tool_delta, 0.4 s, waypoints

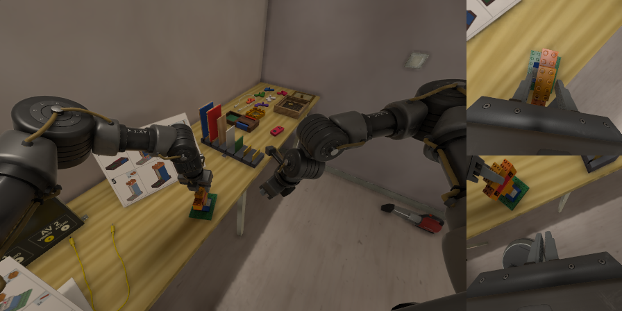R 106 497 370, -29 91 30, 72 1 69, 6. L -128 578 441, 3 97 24, 99 0 -14, 45. Base. Camera 699, 0 67 74, 100 0 0

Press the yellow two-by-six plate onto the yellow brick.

R500500500500500500502 L499477447502499491500 B500500500
